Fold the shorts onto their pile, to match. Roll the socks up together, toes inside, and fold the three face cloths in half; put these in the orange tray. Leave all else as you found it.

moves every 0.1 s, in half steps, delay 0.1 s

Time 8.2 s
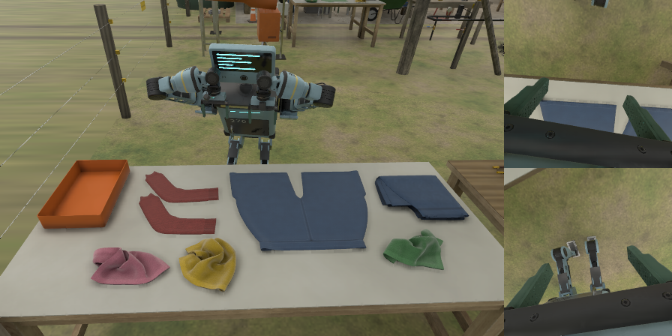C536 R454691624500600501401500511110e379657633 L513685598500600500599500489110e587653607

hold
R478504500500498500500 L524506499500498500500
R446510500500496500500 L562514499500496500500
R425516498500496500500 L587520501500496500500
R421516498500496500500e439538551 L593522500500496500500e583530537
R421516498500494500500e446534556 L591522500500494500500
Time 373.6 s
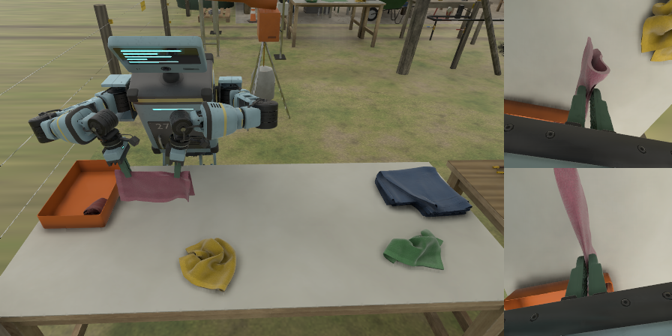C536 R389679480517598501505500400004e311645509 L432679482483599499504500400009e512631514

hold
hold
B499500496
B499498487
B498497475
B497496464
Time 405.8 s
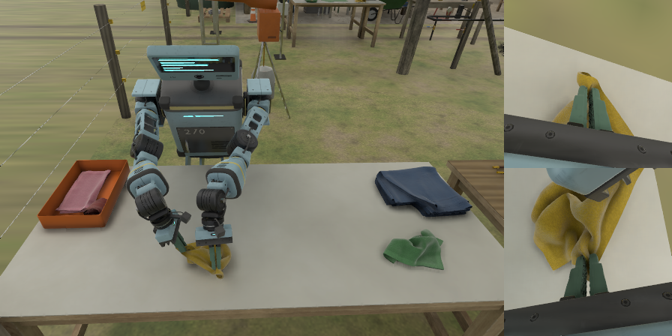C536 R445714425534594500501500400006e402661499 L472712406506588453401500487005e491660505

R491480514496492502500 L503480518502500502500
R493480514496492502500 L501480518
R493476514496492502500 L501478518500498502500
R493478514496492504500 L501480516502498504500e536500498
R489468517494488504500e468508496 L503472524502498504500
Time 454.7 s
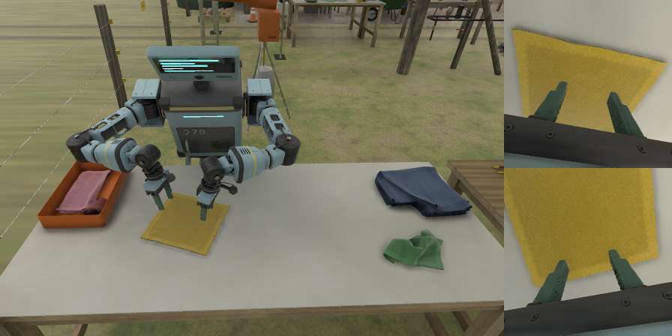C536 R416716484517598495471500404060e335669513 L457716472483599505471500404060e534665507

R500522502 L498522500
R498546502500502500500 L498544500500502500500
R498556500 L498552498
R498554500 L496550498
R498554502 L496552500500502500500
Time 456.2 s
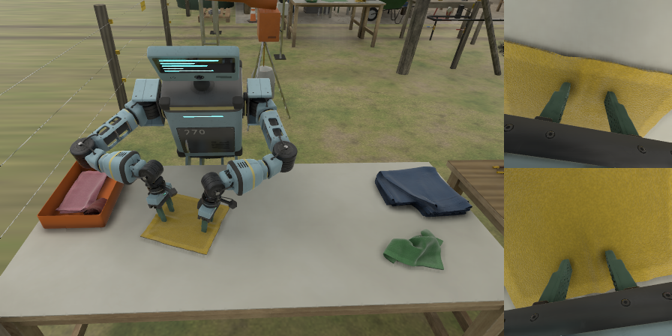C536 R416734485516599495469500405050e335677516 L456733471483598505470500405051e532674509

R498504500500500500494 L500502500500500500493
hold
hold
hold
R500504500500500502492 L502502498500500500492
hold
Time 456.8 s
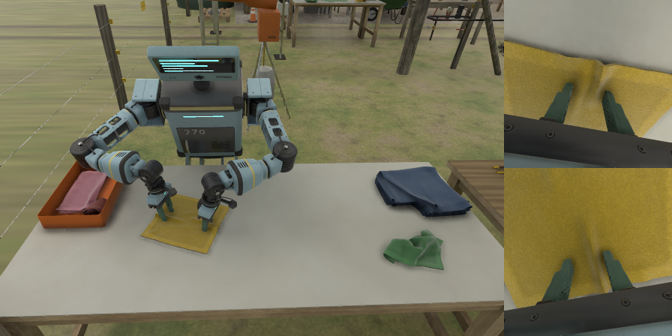C536 R416734485517598495469500405038e335677516 L456733472483598505470500405038e532674509

R500502500500500500500
L500502500
R498504500
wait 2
R500504500500500500492 L500502500500500500493
hold
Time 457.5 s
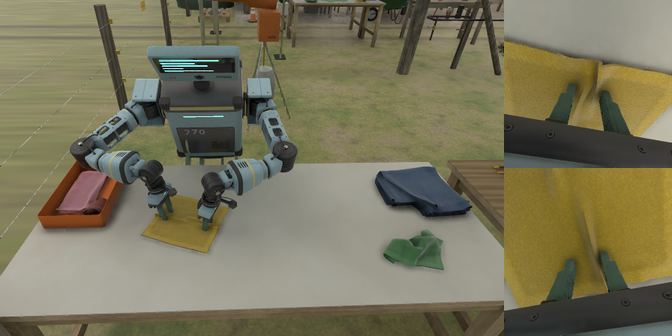C536 R416734485517598495469500405031e335678516 L456733471483598505470500405030e532674509

hold
hold
R498504500500500500493 L502502500502500500492
hold
hold
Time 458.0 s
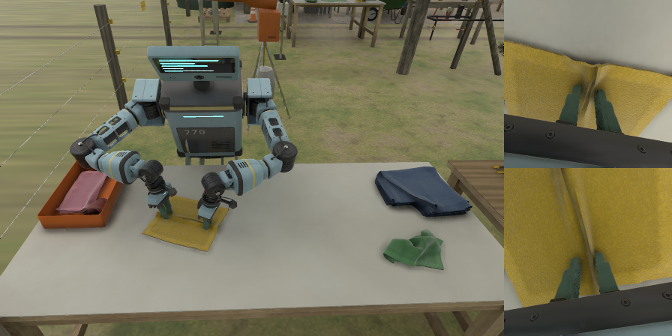C536 R416734485517598494469500405022e334678516 L456733472483598506470500405022e532675509

hold
R498504500502500502492 L500502498500500500493
hold
hold
R500502500500500500500
R500504500500500500494 L500502500500500498494
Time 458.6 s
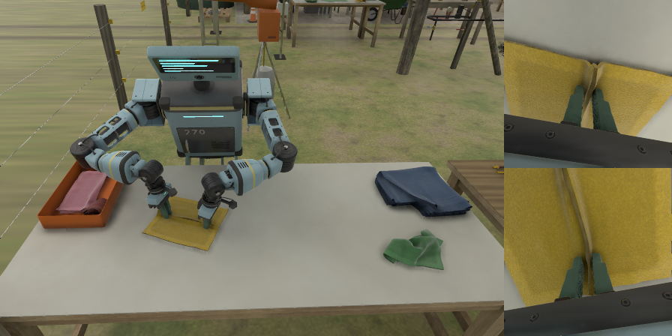C536 R416734485516599495469500405015e335677516 L456733471483598506470500405015e532675509

hold
L502502500500500500500
R498504500500500500495
hold
hold
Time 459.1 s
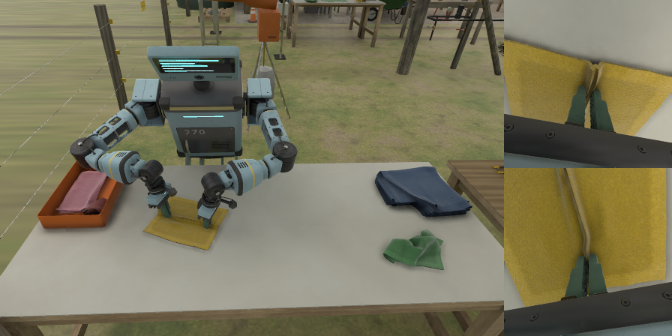C536 R416734485517598494469500405005e335678516 L456733472483598506469500405009e532675509

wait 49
R500484500 L500484498e500484496
R500462502 L500464498
R500452500e498472492 L502454500
R500452500 L502454502
R500452502 L500454500
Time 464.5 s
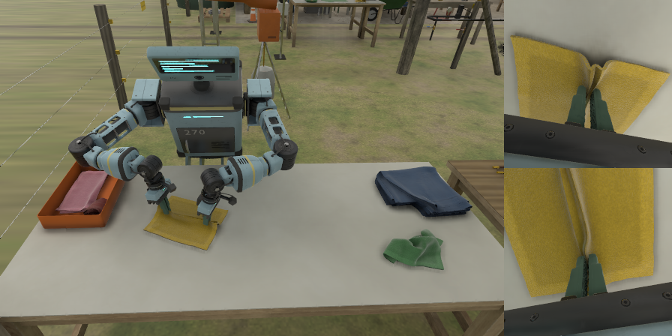C536 R416727484517598494469500405005e334674515 L456727471483598506469500405009e532671508

R500450502 L500452498
R498444500 L500446500
R500436500 L500436500
R502432500 L498432500e498460496
R502434500 L498432500
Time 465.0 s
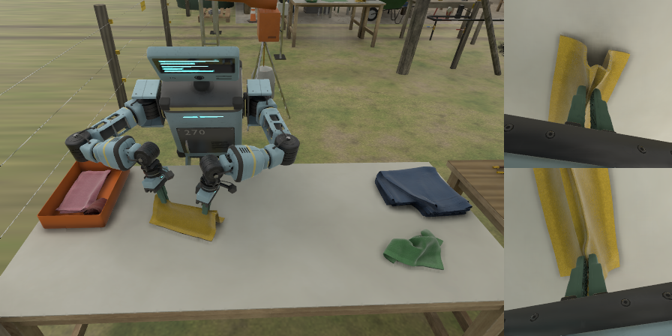C536 R416712484517598494469500405005e334667513 L456712471483598506469500405009e533664507

R500434500 L500432500
R500434502 L500434500
R502438506500506500500e504462494 L498438500500504500500
R503446512500510500500 L496446500500510500500
R503448516500512500500 L496448498500512500500
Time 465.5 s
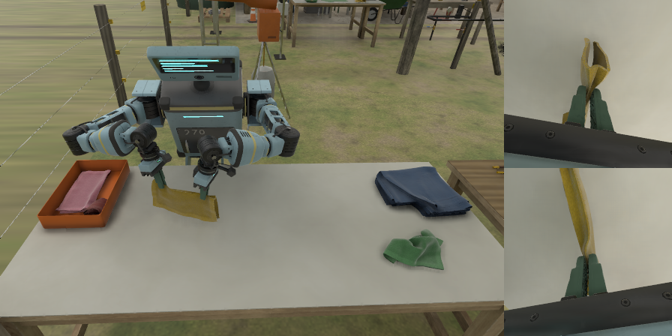C536 R416694485516598494467500406005e336658511 L456694471484598506468500405009e531654506

R503448516502512500500 L496448500500512500500
R503448516502512500500 L496448500500512500500
R503452516500512500500 L496450500500512500500
R501470510 L498470500e492480500
Le502490502
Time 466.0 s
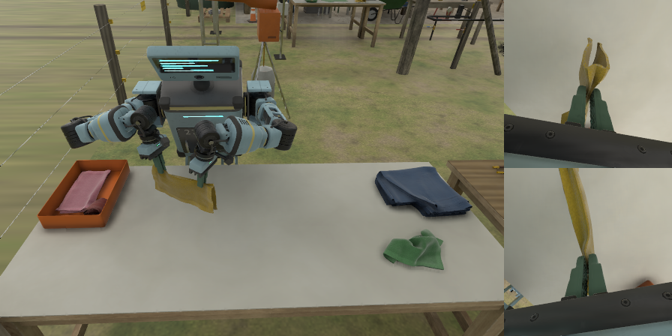C536 R417680489516598493457500410004e337651510 L455679471484598508458500409009e527647505

hold
hold
hold
hold
hold
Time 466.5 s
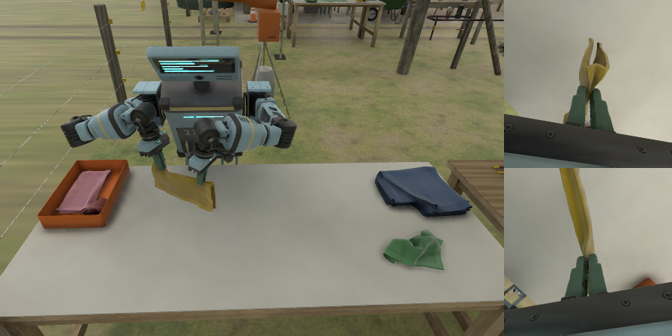C536 R417678490516598492457500410004e337650510 L455678471484598508457500410009e527646505

L500500498500502500500
hold
L500500500
hold
hold
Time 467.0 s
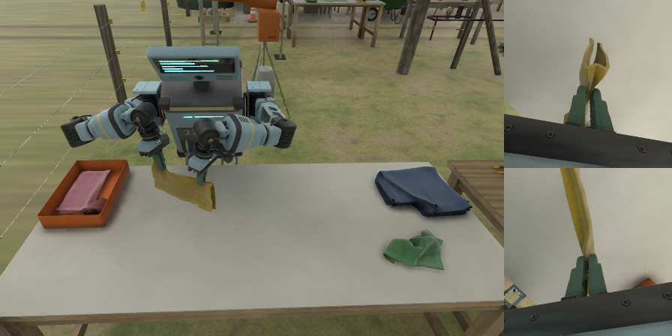C536 R417678490516598493457500410004e337650510 L455678471484598508456500410009e527646505

hold
hold
hold
hold
hold
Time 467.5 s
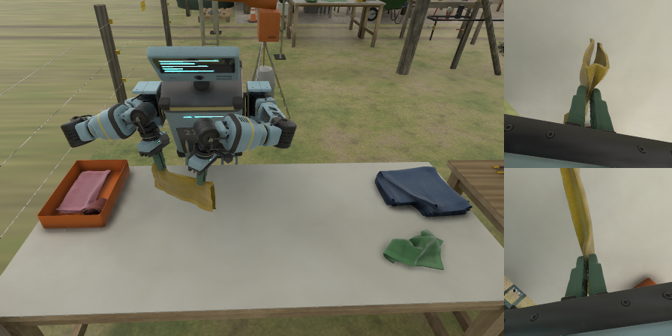C536 R417678490516598493457500410004e337650510 L455678471484598508456500410009e527646505

hold
hold
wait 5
B500498495
B500494485
R498500500500502500500 B501490474
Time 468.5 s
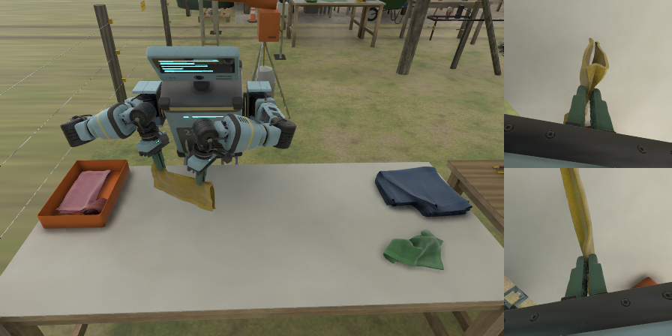C536 R416678490515599492456500410004e337650511 L453678471484598508456500410009e527646505

L496500500500500500495 B501486464
B500482454
B500478445
B500476438
B500474431
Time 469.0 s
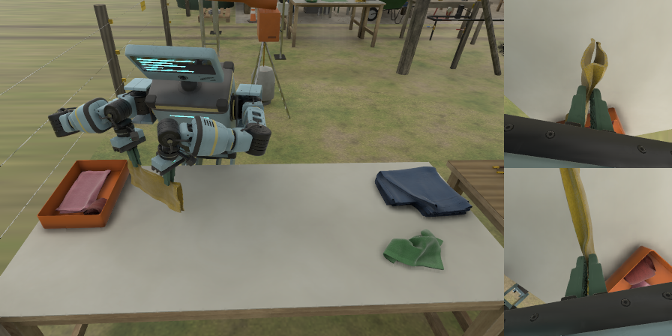C536 R384678498514598489439500421004e310650534 L417678472486598511439500421009e495646491

B500472427
B501471424
B500471423
B500470423
B500471425
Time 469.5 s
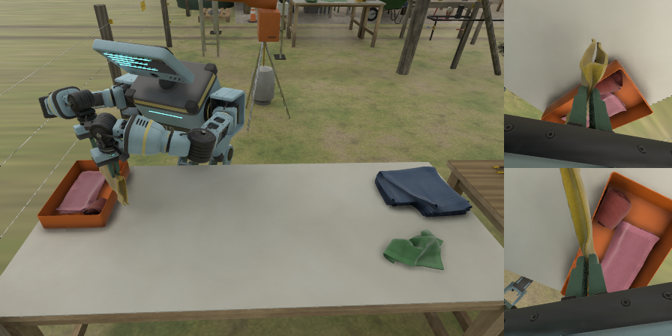C536 R345678517511598486420500440004e286650566 L370678483489598514421500439006e456646482

B500473429
B500475433
B500477440
B501480448
B501483457
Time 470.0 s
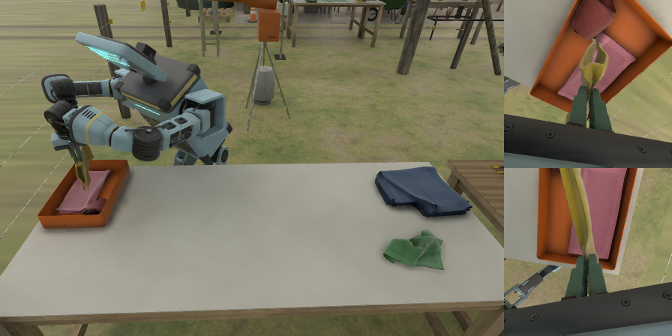C536 R313678545507598484408500462004e268650610 L329678506493598516408500461006e410646484

B501487467
B500492479
B500496489
hold
L501500499
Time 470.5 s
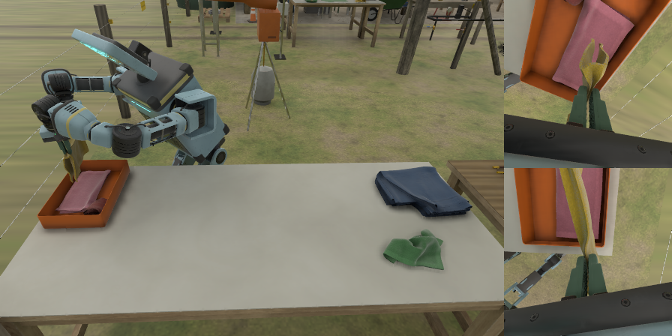C536 R304678558505598483404500470004e264650629 L316678517495598517405500470006e391646488

hold
hold
hold
hold
hold
